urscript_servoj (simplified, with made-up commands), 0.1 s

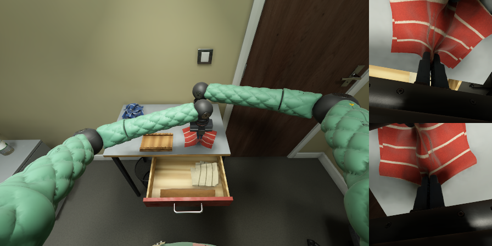R joints 74 34 -92 97 79 -83 -116, 759 -84 874, -8 0 -100, 0 100 0, 2. L joints 55 20 -75 105 55 -98 77, 665 -84 863, 6 0 -100, 1 -100 0, 4. Torso joints 756. Base. Head 0 46. Camera 146 -2 1516, 69 0 -72, 0 -100 0
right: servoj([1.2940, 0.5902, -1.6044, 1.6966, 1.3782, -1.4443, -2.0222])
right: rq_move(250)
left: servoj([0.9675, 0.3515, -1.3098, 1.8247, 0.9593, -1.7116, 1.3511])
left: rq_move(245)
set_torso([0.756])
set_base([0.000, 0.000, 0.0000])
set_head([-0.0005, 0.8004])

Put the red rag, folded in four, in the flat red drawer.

right: servoj([1.3016, 0.5946, -1.5983, 1.7084, 1.3784, -1.4506, -2.0162])
right: rq_move(255)
left: servoj([0.9754, 0.3518, -1.3030, 1.8362, 0.9638, -1.7244, 1.3563])
left: rq_move(254)
set_base([0.000, 0.000, 0.0001])
